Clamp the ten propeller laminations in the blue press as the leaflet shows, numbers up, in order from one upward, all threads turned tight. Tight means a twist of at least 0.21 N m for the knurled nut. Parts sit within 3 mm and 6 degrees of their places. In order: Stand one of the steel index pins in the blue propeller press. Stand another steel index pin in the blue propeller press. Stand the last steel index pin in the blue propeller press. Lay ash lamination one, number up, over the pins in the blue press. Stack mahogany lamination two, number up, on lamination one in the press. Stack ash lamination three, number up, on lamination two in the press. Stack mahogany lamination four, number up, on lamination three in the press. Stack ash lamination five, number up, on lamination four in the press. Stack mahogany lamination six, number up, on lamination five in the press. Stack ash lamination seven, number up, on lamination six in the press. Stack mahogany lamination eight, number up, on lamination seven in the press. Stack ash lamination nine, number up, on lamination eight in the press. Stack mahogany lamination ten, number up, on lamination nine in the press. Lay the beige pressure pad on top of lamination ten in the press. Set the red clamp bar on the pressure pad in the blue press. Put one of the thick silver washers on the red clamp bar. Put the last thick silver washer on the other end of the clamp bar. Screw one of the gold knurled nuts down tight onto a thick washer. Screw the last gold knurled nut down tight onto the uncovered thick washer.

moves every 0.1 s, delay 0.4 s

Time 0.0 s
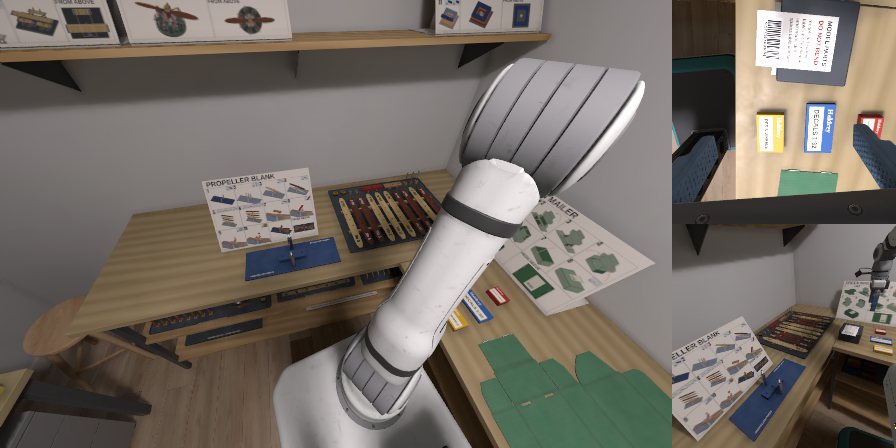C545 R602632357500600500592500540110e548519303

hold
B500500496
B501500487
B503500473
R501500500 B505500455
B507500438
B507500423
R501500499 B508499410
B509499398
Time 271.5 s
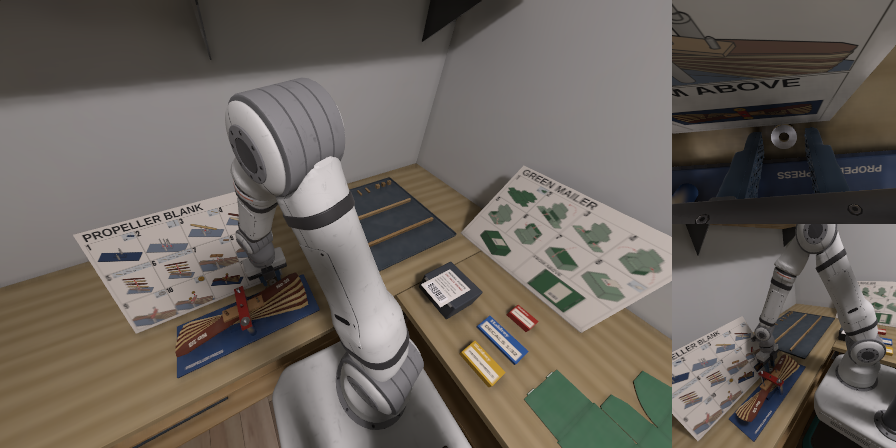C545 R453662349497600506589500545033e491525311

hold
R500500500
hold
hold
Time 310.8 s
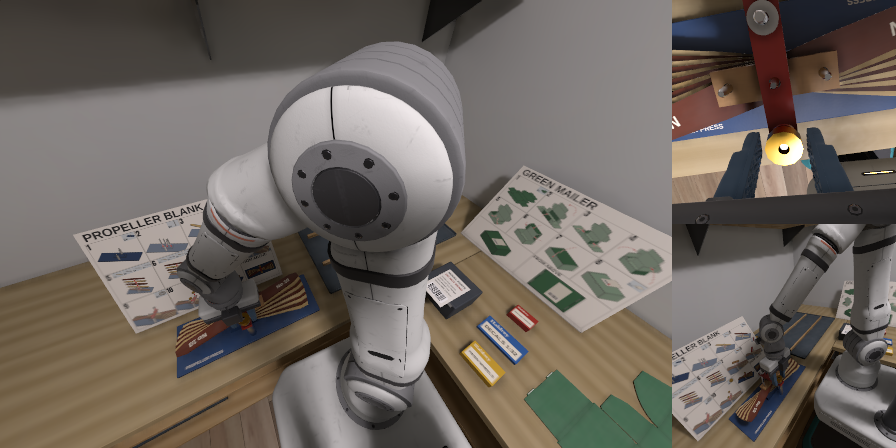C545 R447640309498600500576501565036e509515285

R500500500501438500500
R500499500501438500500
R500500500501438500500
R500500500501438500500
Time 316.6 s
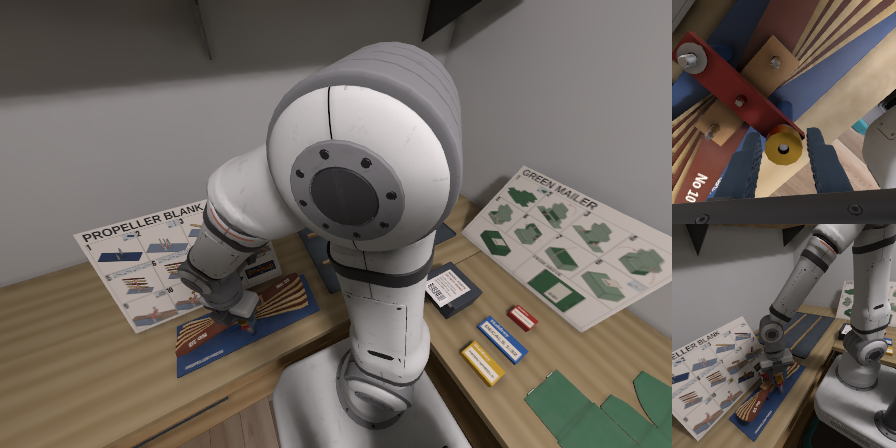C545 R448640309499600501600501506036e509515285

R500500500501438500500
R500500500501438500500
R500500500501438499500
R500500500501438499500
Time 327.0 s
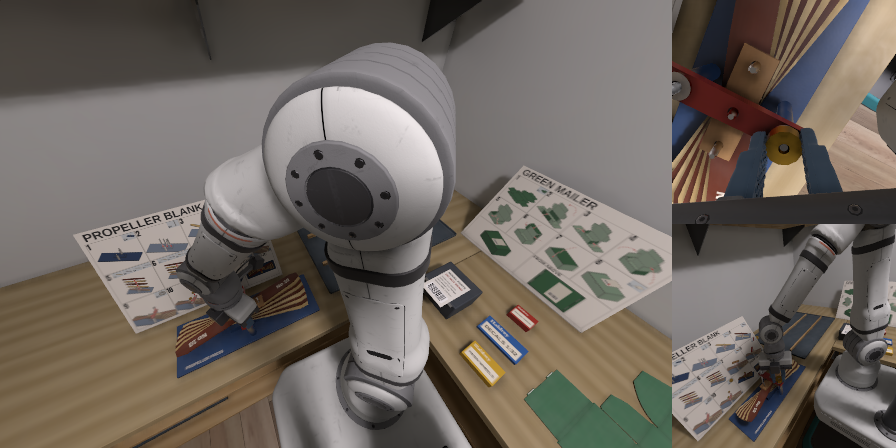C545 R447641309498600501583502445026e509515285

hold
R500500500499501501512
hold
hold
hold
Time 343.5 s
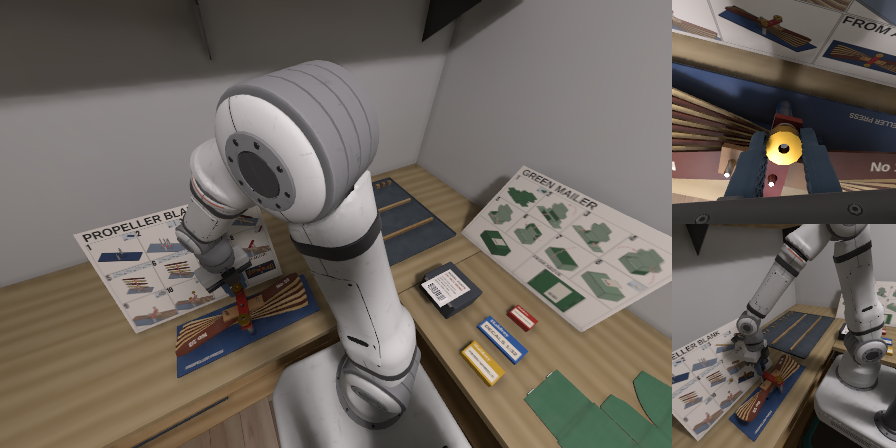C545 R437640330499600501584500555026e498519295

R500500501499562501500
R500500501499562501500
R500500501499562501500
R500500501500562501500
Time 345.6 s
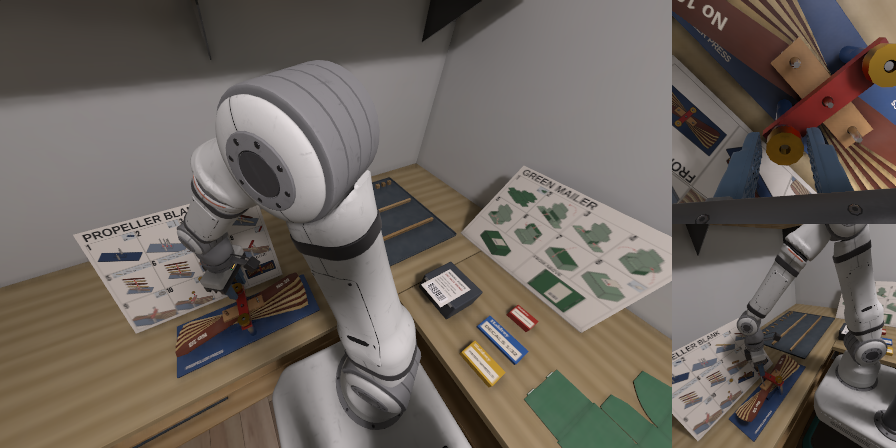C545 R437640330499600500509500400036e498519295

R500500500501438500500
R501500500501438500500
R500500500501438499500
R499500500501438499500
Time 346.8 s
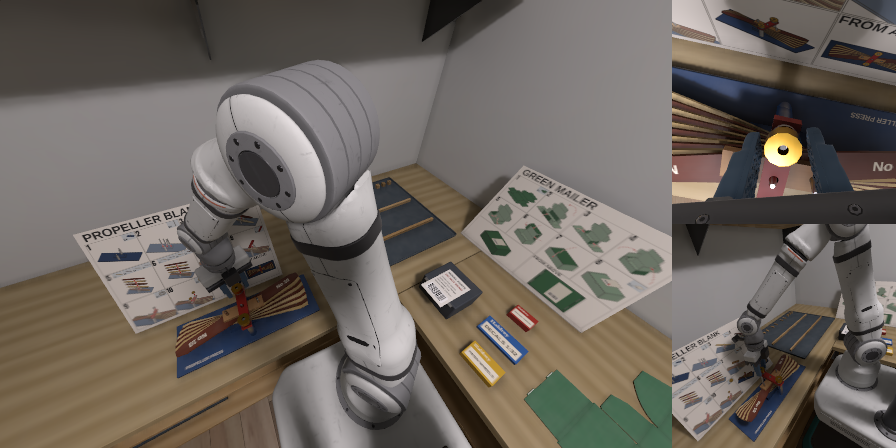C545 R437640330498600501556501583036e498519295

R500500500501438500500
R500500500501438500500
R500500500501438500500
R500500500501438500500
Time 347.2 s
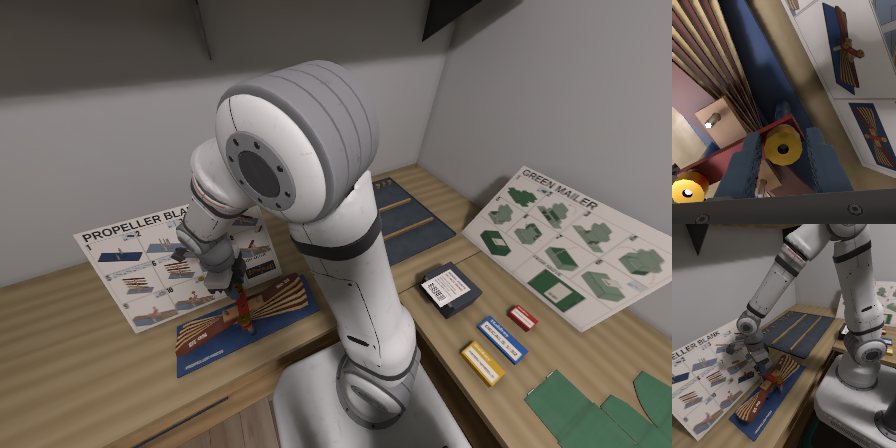C545 R437640330499600500474499597036e498519295

R501500500501451500464
R500500500500473500500
R500500500500492500500
hold
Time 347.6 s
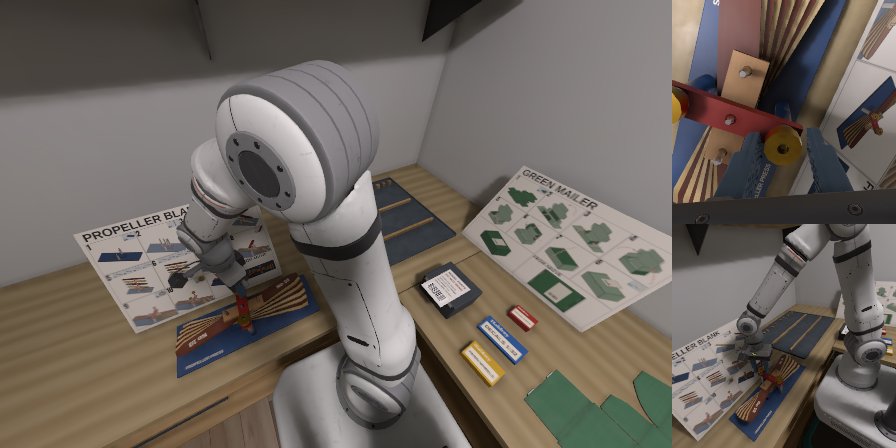C545 R437640330498600501410498544036e498519295

hold
hold
R500500500500513500500
R500500500499536500500
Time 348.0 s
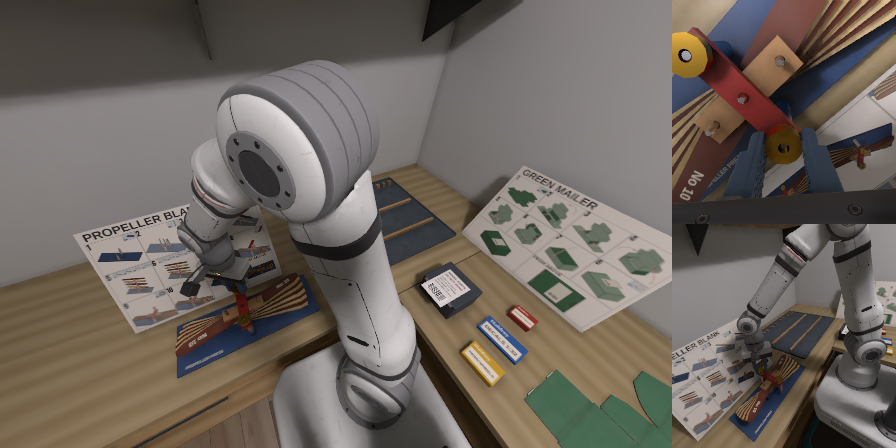C545 R437640330498600501402498521026e498519295

R500500500499554500500
R500500500499561500500
R499500500499562500500
R499500500499562500500
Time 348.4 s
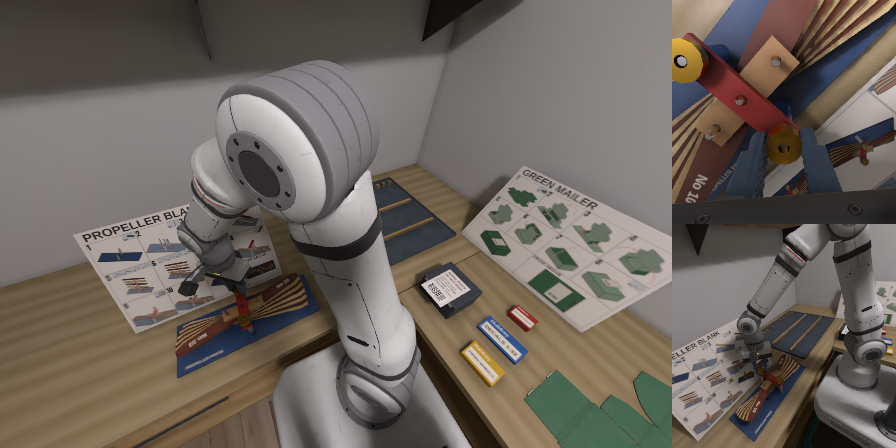C545 R437640330498600501409498541026e498519295

R499500500499562501500
R499500500499562501500
R499500500498562501500
R499500501498562501500
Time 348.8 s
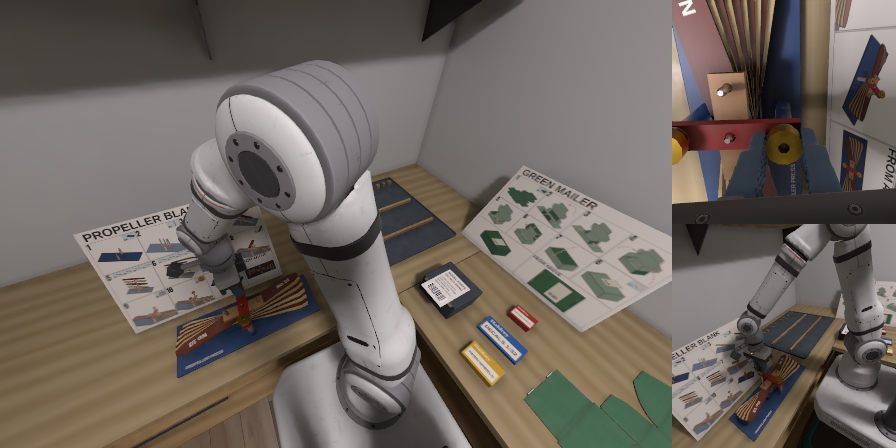C545 R437640330499600501481499598026e498519295

R499500501499563501500
R499500501499563501500
R499500501499562501500
R499500501499562501500
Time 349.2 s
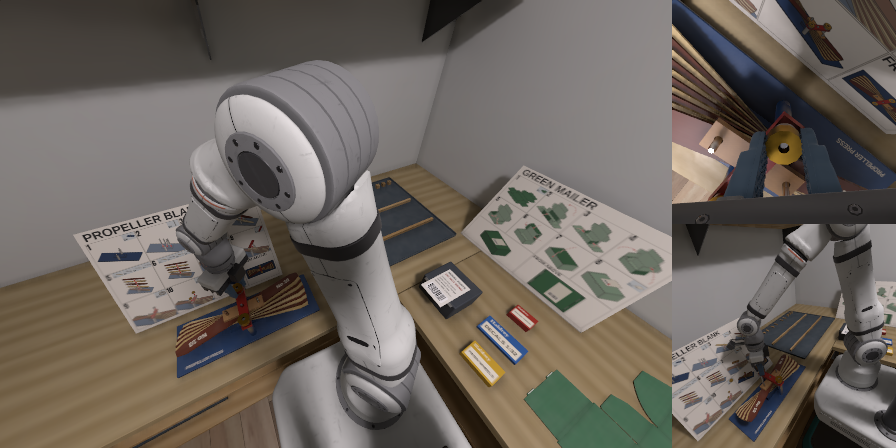C545 R437640330499600501561500579026e498519295

R500500502499562501500
R500500502499563502500
R500500502499563502500
R500500502499562501500
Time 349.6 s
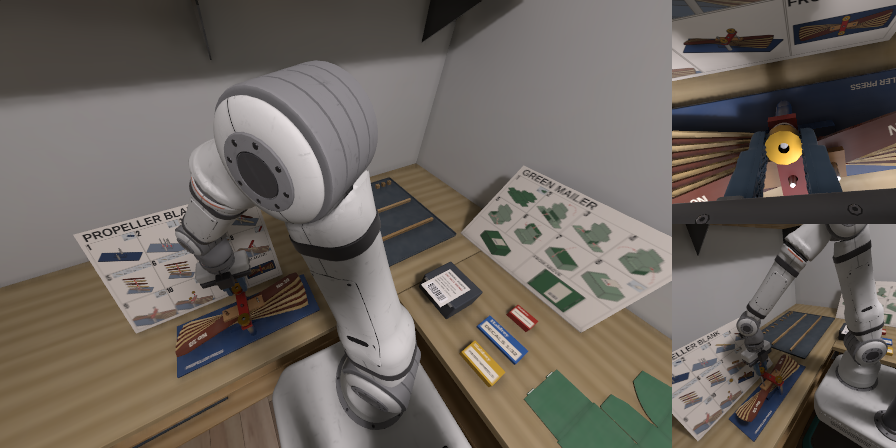C545 R437640329500600501600500505026e498519295

R500500502500562501500
R501500501500562501500
R501500501499562501500
R501500501499562501500
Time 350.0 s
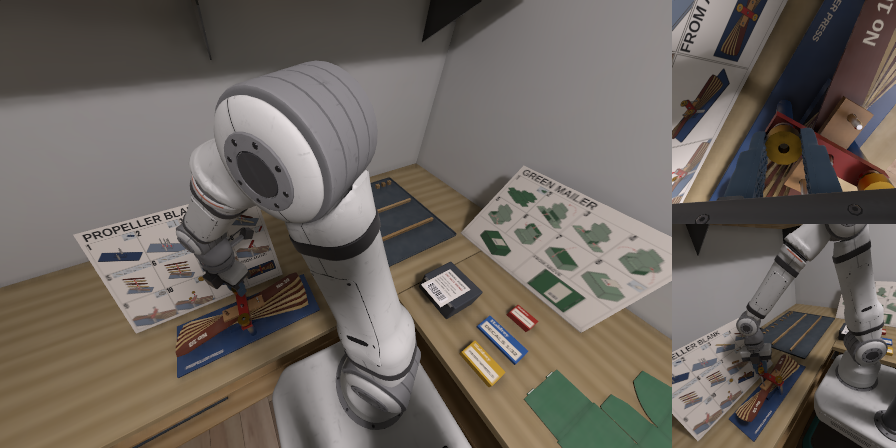C545 R437640329499600500576501435026e498519295

R501500501499550500500
R501500501499527500500
hold
hold
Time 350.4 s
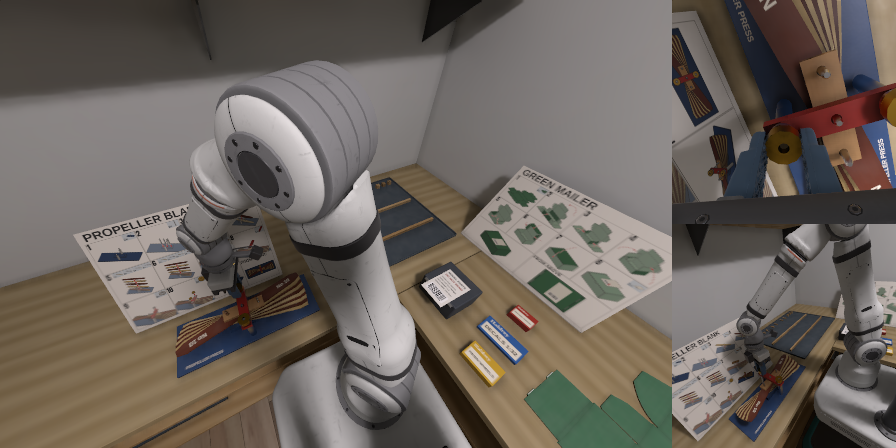C545 R437640330498600501501501400026e498519295

R500500500500500500500
hold
hold
hold
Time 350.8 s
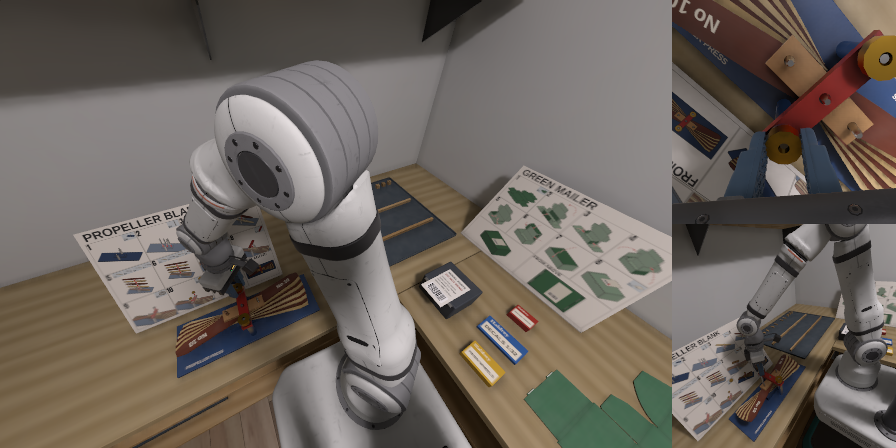C545 R437640330498600501478500403026e498519295

R500500500500500500510
hold
hold
hold
R500500500500498500500
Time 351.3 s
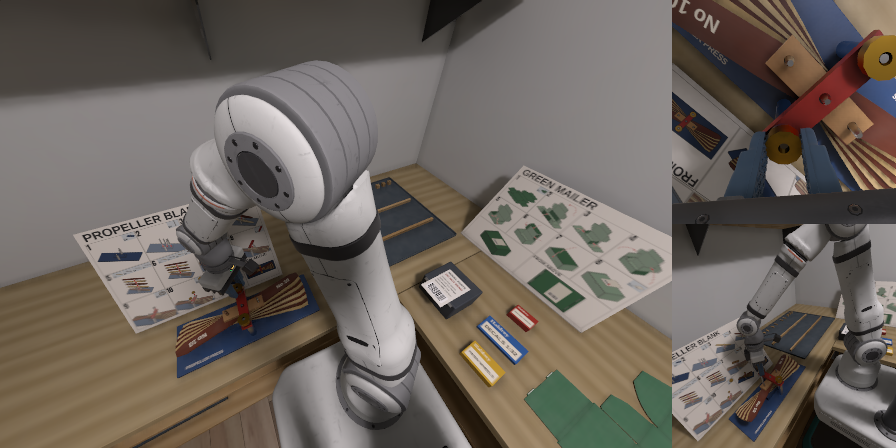C545 R437640330498600501477501403026e498519295

R501500500500480500500
R501499500500458500500
R501499500500443500500
R500499500501439500500
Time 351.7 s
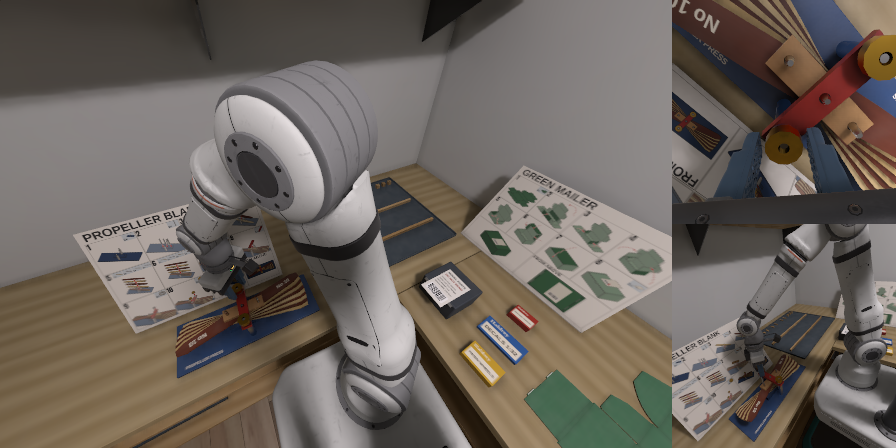C545 R437640330498600501478501402036e498519295

R500500500501438500500
R500500500501438500500
R500500500501438500500
R500500500501438500500
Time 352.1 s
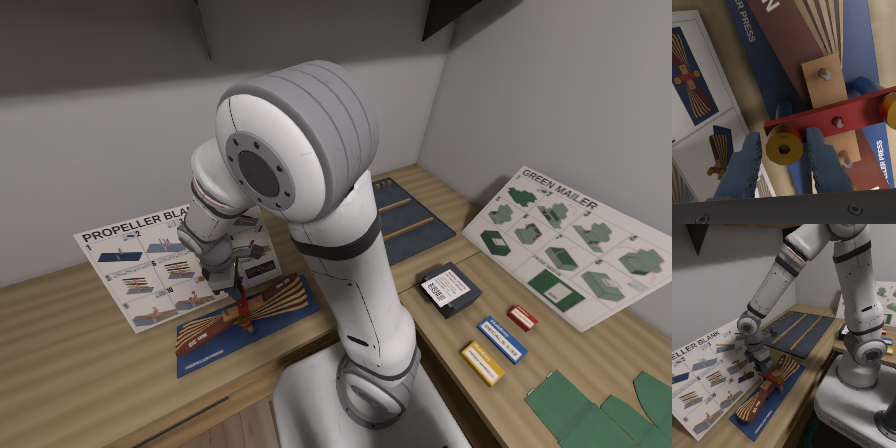C545 R437640330498600500544501410036e498519295

R500500500501438500500
R500500500501438499500
R500500500501438499500
R500500500501438500500
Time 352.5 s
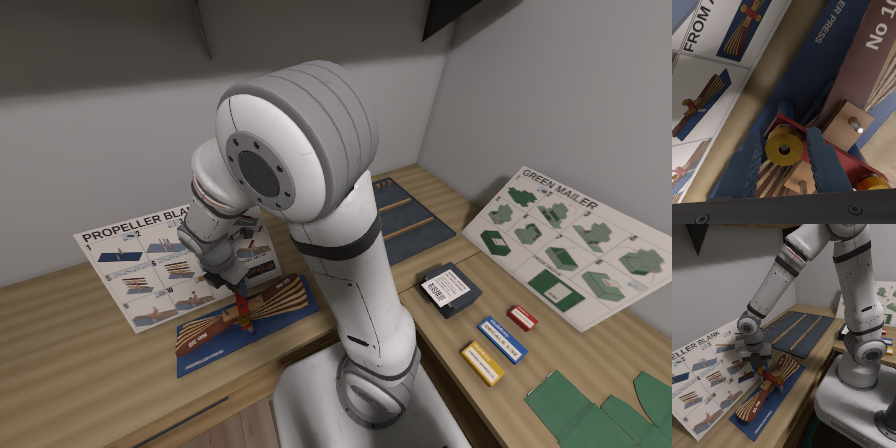C545 R437640330498600501599502485036e498519295

R500500500501438500500
R500499500501438500500
R500499500501438500500
R500500500501438500500
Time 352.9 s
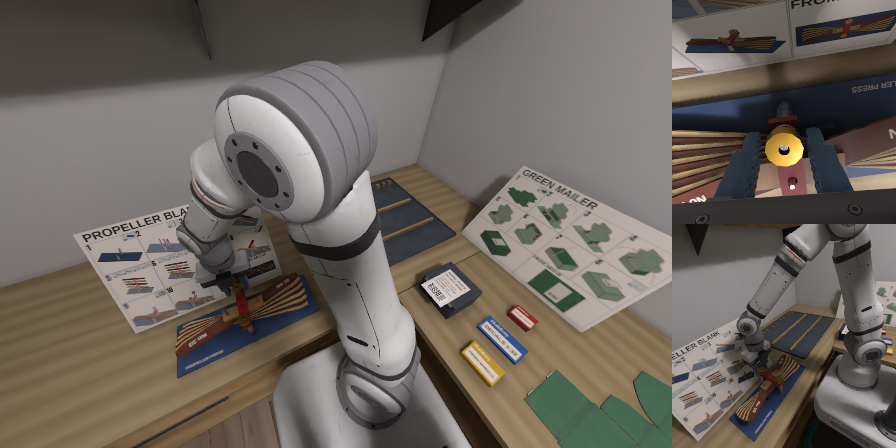C545 R437640330498600501582501557036e498519295

R501500500501438499500
R500500500501438499500
R500500500501438500500
R500500500501438500500
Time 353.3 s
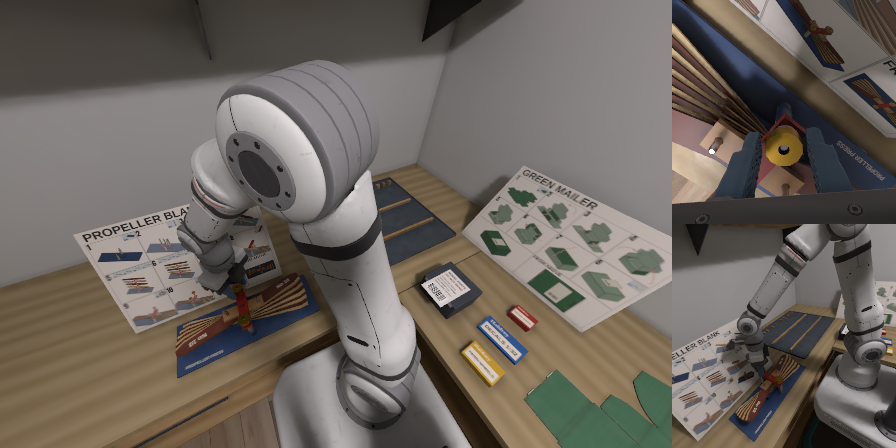C545 R437640330498600501511500599036e498519295

R500500500501438500500
R500499500501439500464
R500500500500457500500
R500500500500480500500
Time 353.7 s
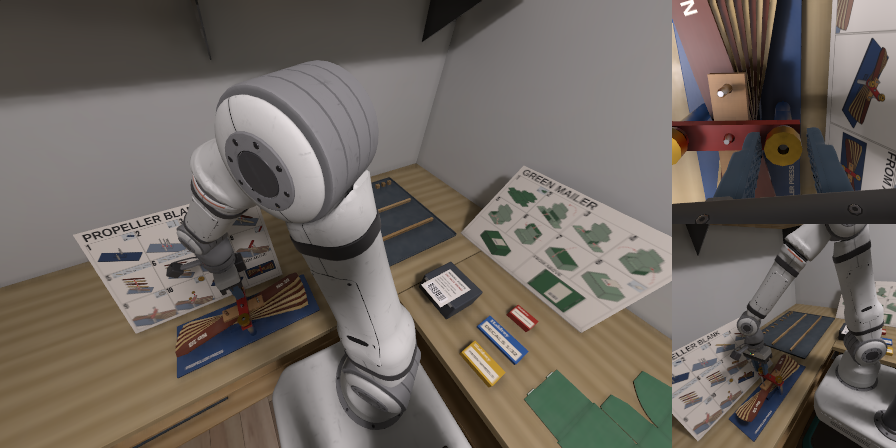C545 R437640330498600501425498566036e498519295

R500500500
R500500500500501500500
R500500500500520500500
R500500500500543500500
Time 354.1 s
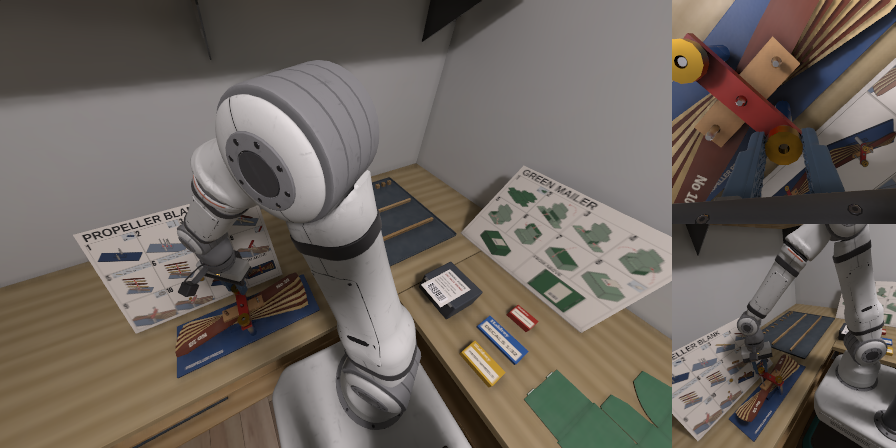C545 R437640330498600500403498522027e498519295

R500500500500558500500
R500500500499561500500
R500500500499562500500
R500500500499562500500
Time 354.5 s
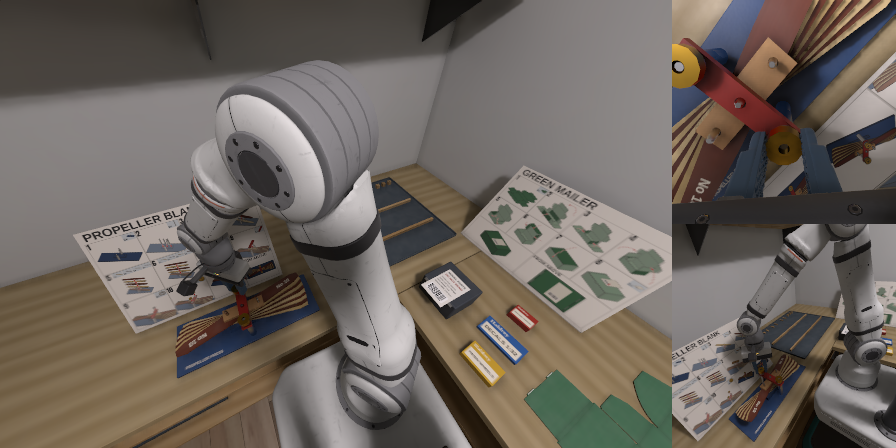C545 R437640330498600501412498547026e498519295

R500500500499562501500
R500500500498562501500
R500500501498562501500
R500500501498562501500
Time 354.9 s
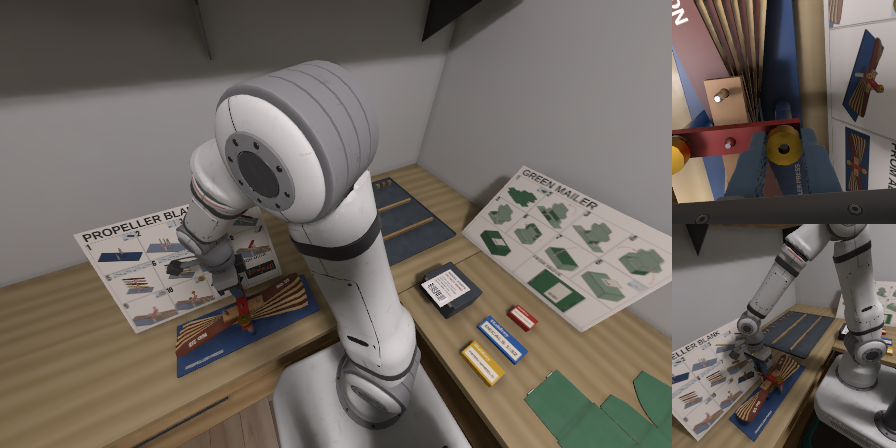C545 R437640330499600501477499597026e498519295

R500500501499562501500
R500500501499562501500
R500500501499562501500
R500500501498562501500
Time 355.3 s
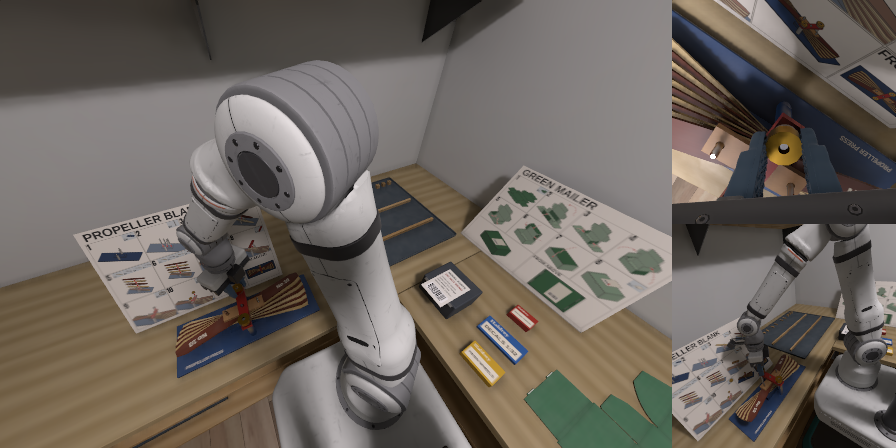C545 R437640330499600501558500581026e498519295

R500500501498563501500
R500500501499563501500
R500500501499562501500
R500500501499562501500
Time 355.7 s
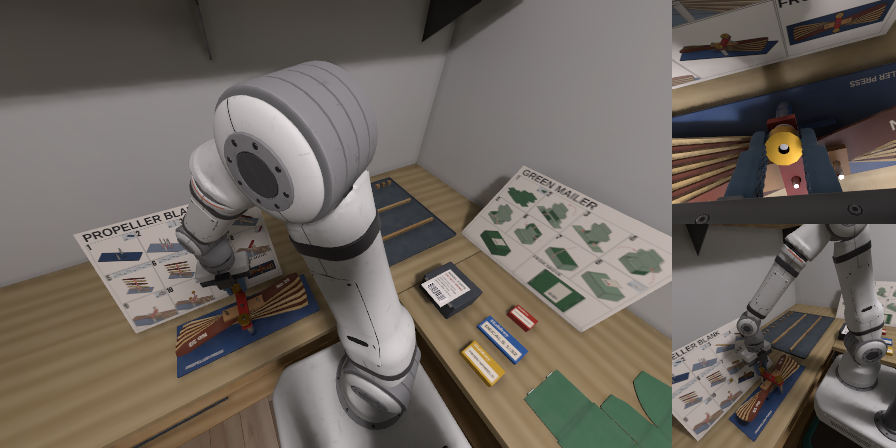C545 R437640330499600501600501509026e498519295

R500500501499562501500
R500500501499562501500
R500500501499562501500
R500500501499561500500
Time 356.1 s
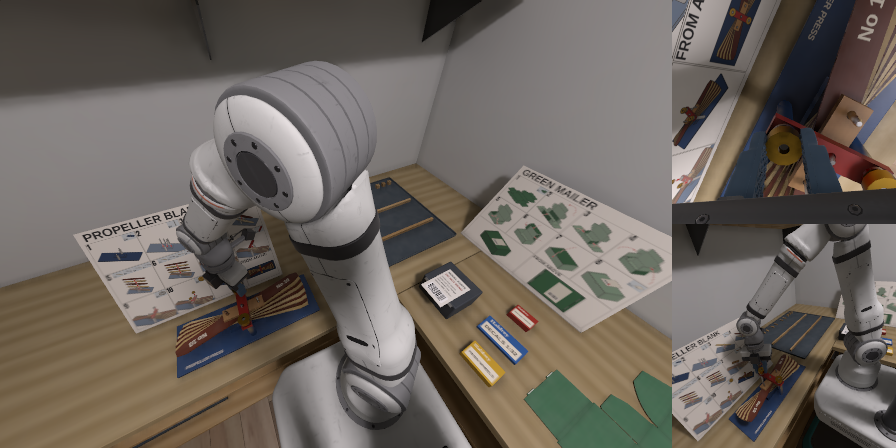C545 R437640330499600500572501431026e498519295

R500500501499543500500
R500500501499520500500
hold
hold
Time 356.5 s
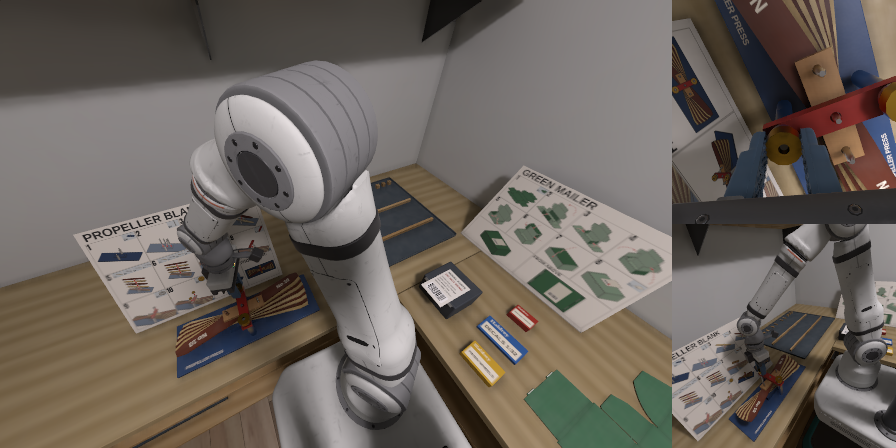C545 R437640330499600501495501400026e498519295

R500500500500500500500
hold
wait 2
R500500500500500500510
hold
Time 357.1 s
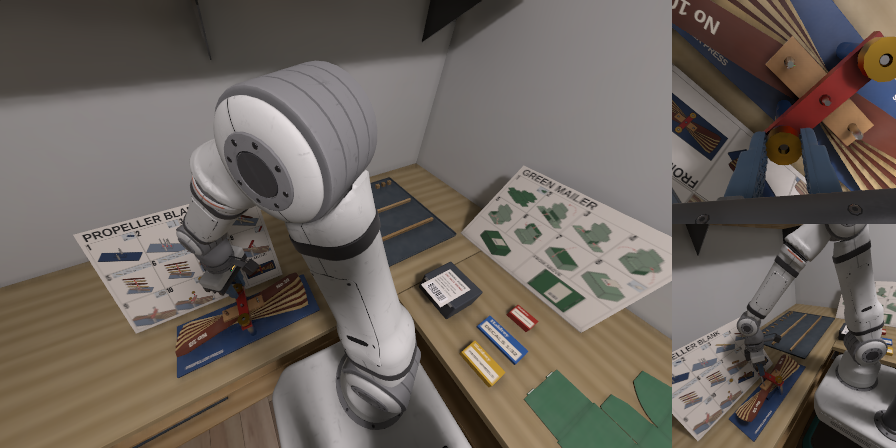C545 R437640330499600501477501403026e498519295

hold
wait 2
R500500500500485500500
R500500500500462500500
R500500501500444500500
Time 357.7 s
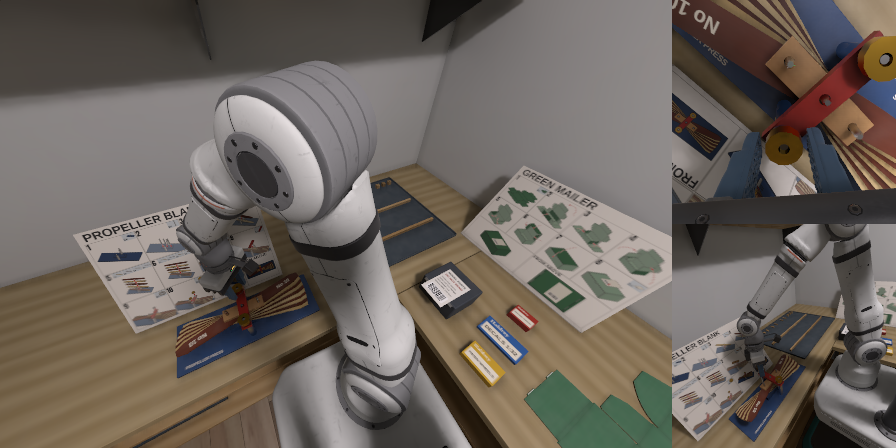C545 R437640330499600501477501403036e498519295

R500500501501439500500
R500500500501438500500
R500499499501438500500
R500499500501438500500
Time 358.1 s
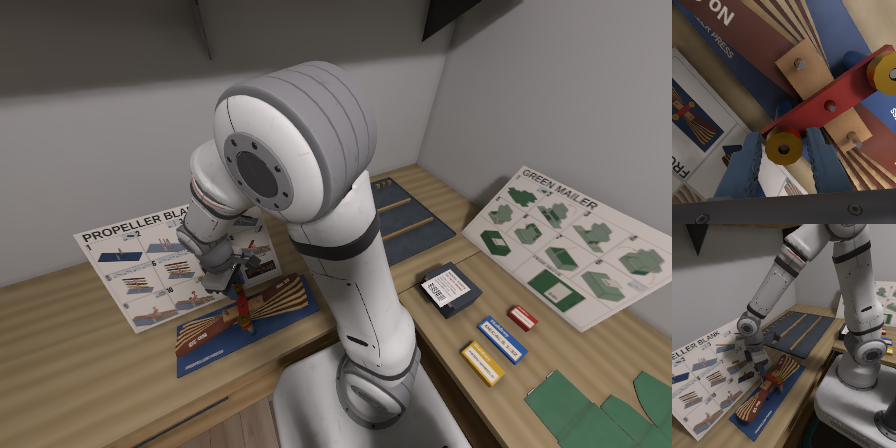C545 R437640330499600501510501400036e497519295

R500500500501438500500
R501500500501438500500
R500500500501438499500
R500500500501438499500
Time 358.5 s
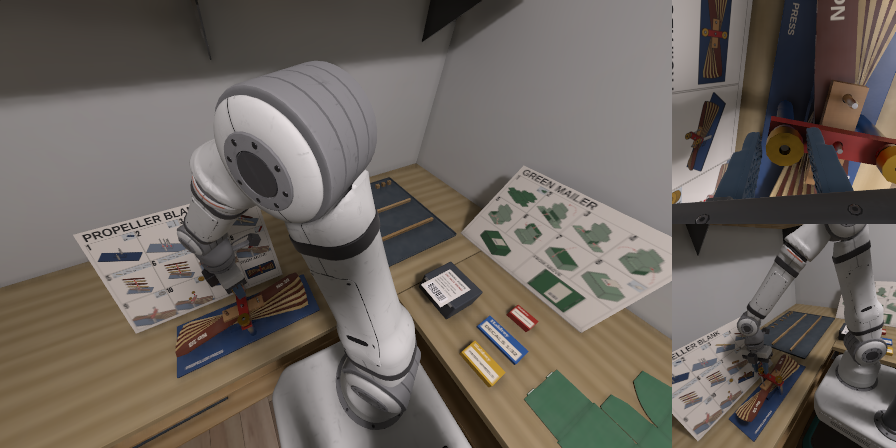C545 R437640330498600501581502442036e498519295

R500500500501438500500
R500500500500438500500
R500499500501438500500
R500500500501438499500
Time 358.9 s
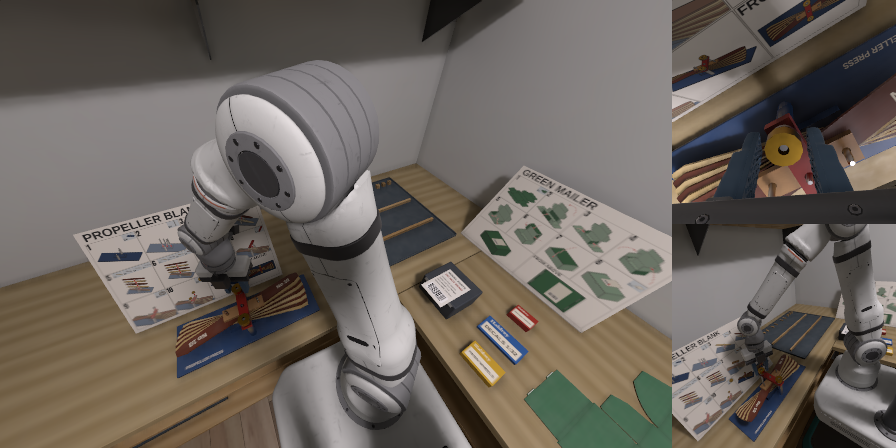C545 R437640330498600501597501524036e497519295

R500500500501438500500
R500500500501438500500
R500500500501438500500
R501499500501438500500
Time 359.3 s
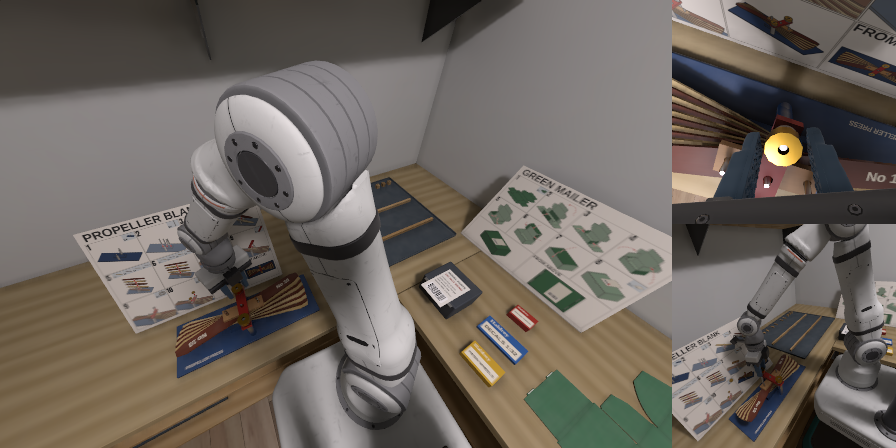C545 R437640330498600501546500589036e498519295

R500500500501438500500
R500500500501438500500
R500500500501438499464
R500499500501453500500
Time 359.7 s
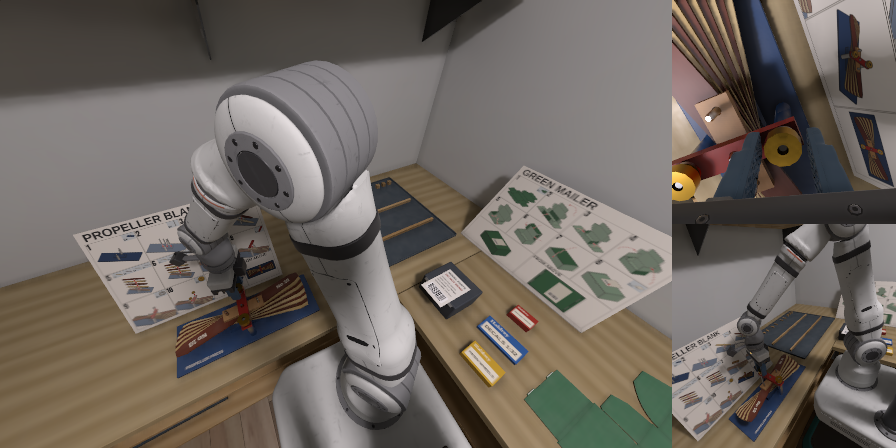C545 R437640330498600501463499593036e498519295

R500500500501476500500
R500500500500493500500
hold
hold
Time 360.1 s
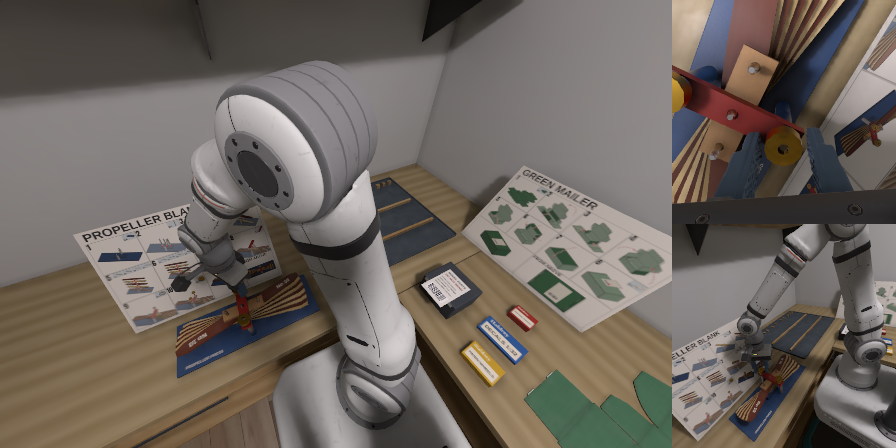C545 R437640330499600500406499533036e498519295

R500500500500501500500
R500500500500515500500
R500500500500538500500
R500500500499556500500
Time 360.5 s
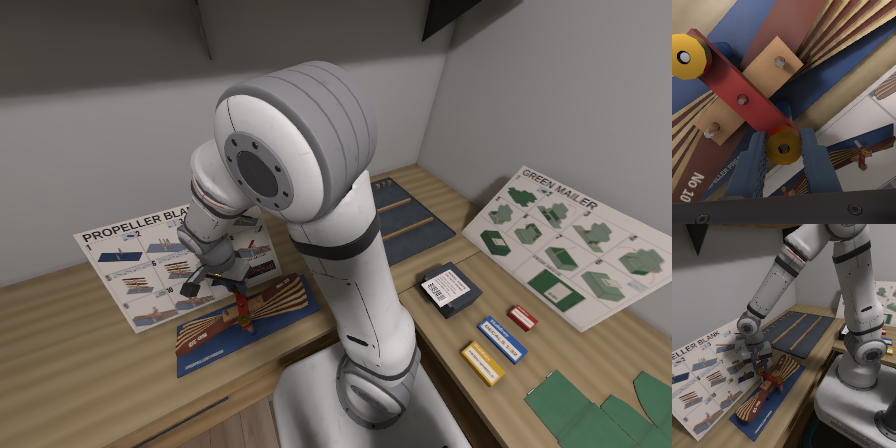C545 R437640330499600500402498522026e497519295

R500500500499561500500
R500500500499562501500
R500500500499562501500
R500500500499562501500
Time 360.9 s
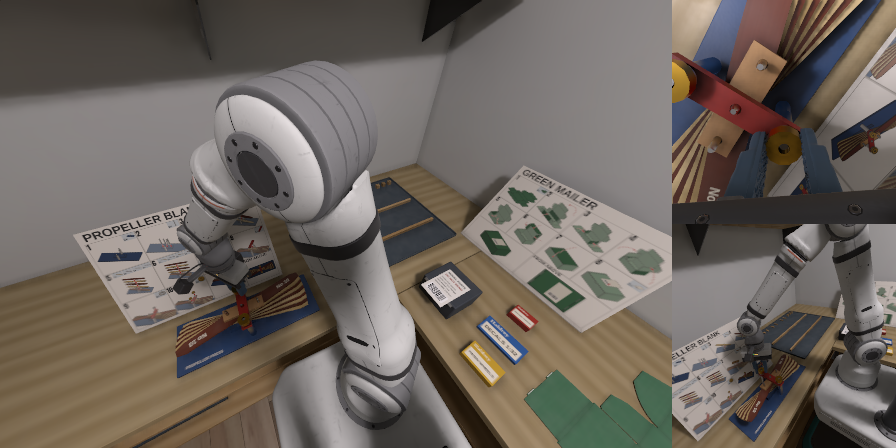C545 R437640330499600501428498569026e498519295

R499500500499562501500
R499500501498562501500
R499500501498562501500
R499500501498562501500
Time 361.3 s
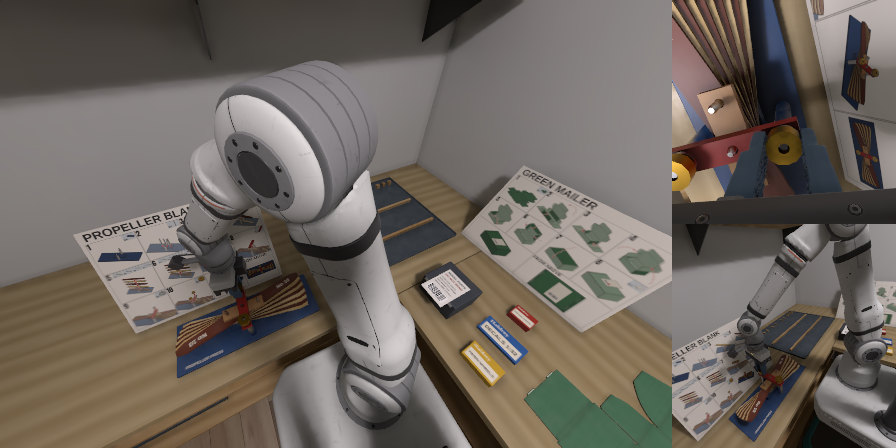C545 R437640330499600501494499600026e498519295

R500500501499562501500
R500500501499562501500
R500500501499562501500
R500500501499563501500
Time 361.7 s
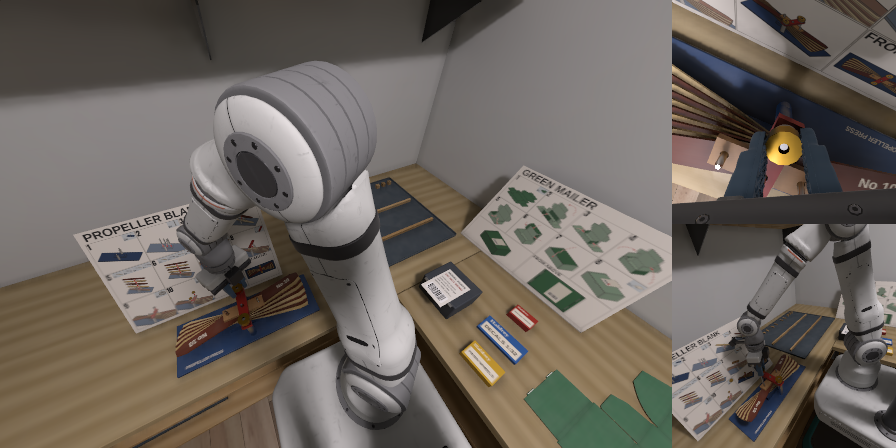C545 R437640330499600501571500570026e497519295

R500500501499563501500
R500500501499562501500
R500500501499562501500
R500500501499562501500
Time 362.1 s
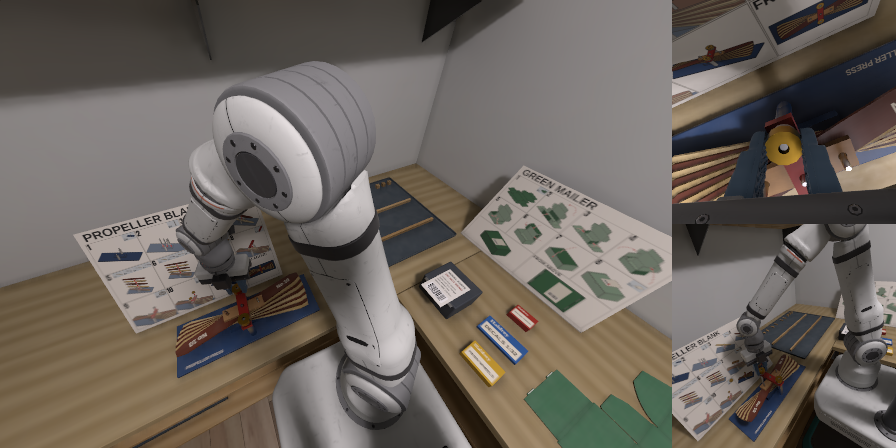C545 R437640330499600501598501481026e497519295

R500500501499562501500
R500500501499562501500
R500500501499562501500
R500500501500548501500
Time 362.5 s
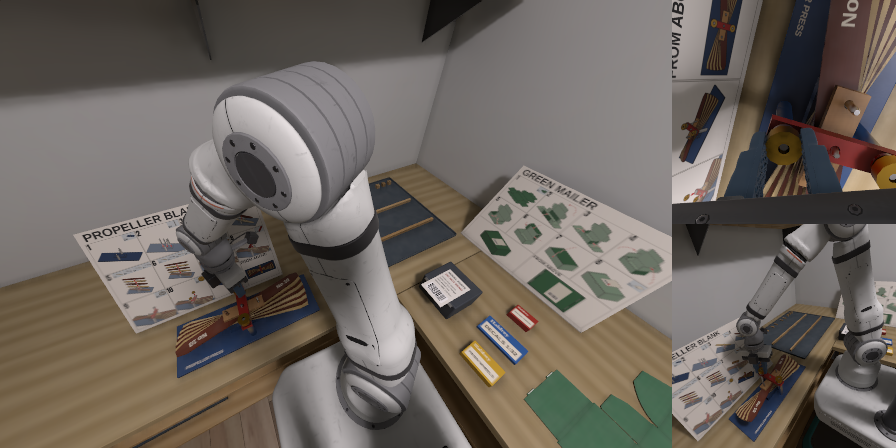C545 R437640330499600500559501419026e497519295

R500500501500525500500
hold
hold
R500500501500499500510
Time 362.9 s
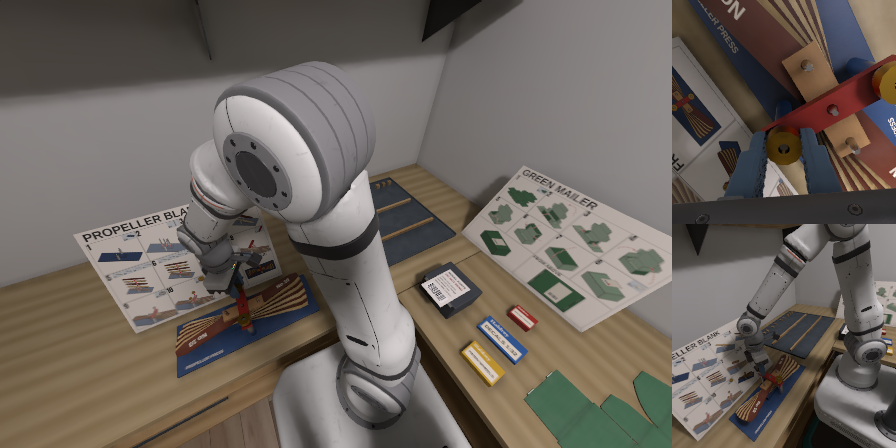C545 R437641330499600501484500401026e497519295

hold
hold
hold
hold
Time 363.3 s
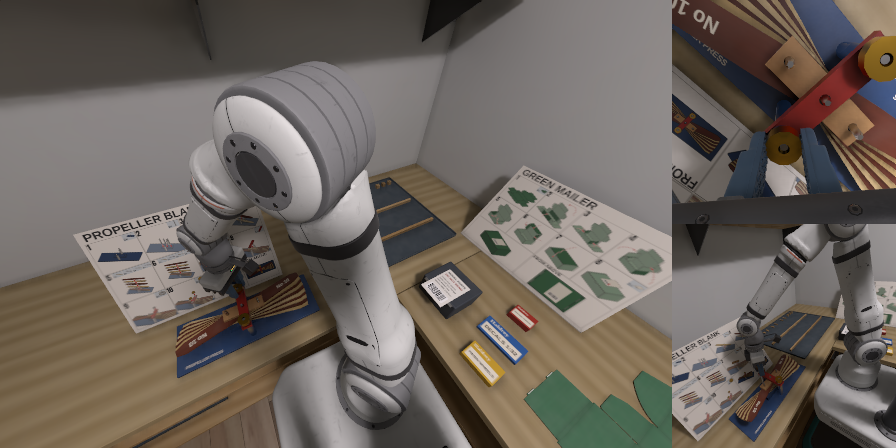C545 R437641330499600501477500403026e497519295

R501500499500485500500
R500500499500462500500
R500500500501445500500
R500500500501439500500
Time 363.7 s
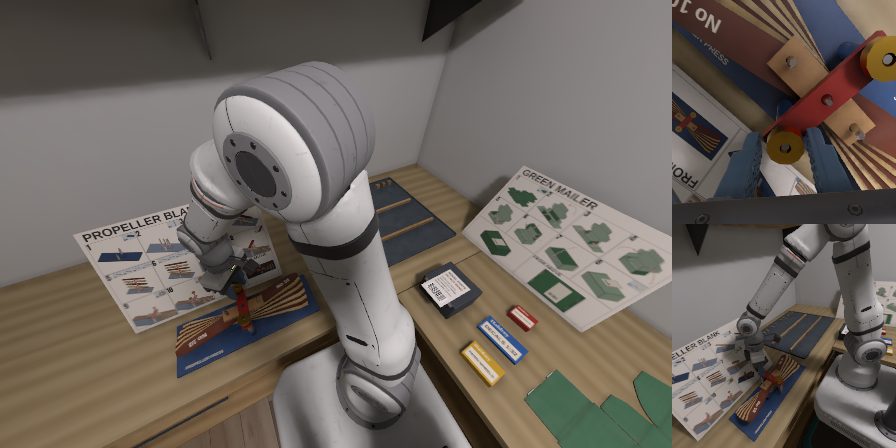C545 R437641330499600501478500402036e497519295

R500500500501438500500
R500499500500438500500
R500499500500438500500
R500500500501438500500
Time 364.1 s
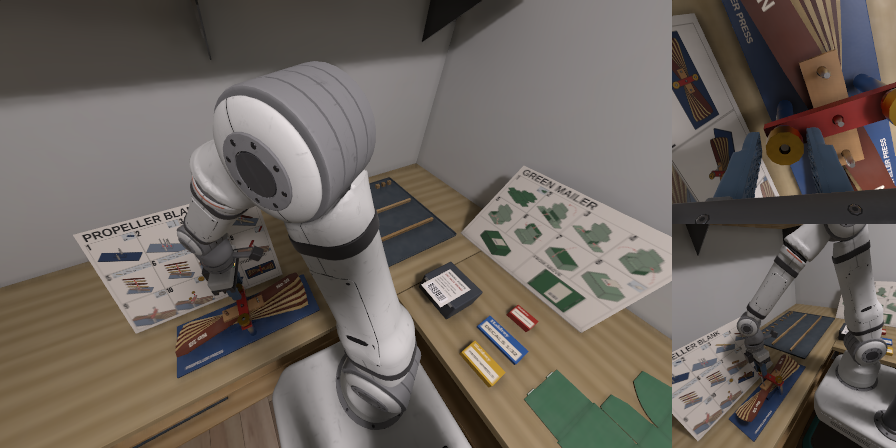C545 R437641330499600501550501414036e497519295

R500500500501438500500
R500500500501438500500
R500500500501438500500
R501500500501438500500
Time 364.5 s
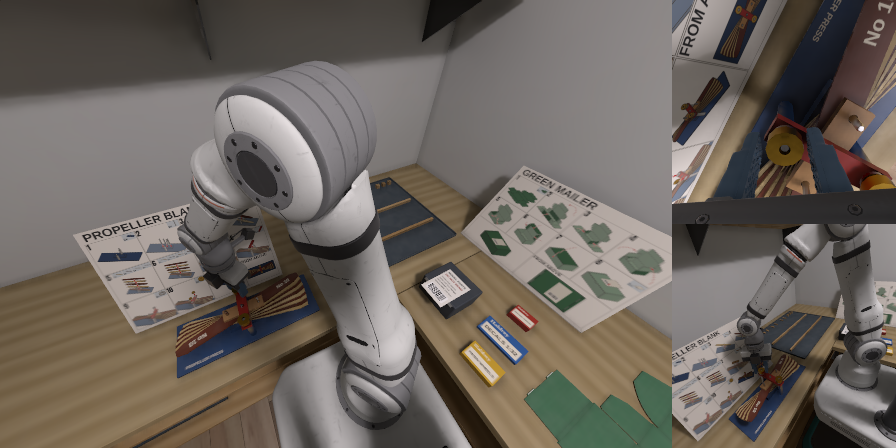C545 R437641330498600501598502482036e497519295

R500500500501438500500
R500500500501438499500
R500500500501438499500
R500499500501438500500
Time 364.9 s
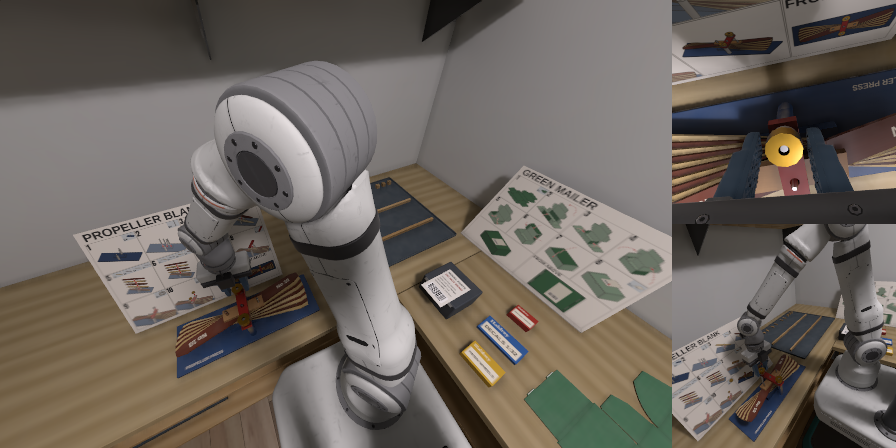C545 R437641330498600501584501554036e498519295

R500499500501438500500
R500500500501438500500
R500500500501438500500
R500500500501438500500
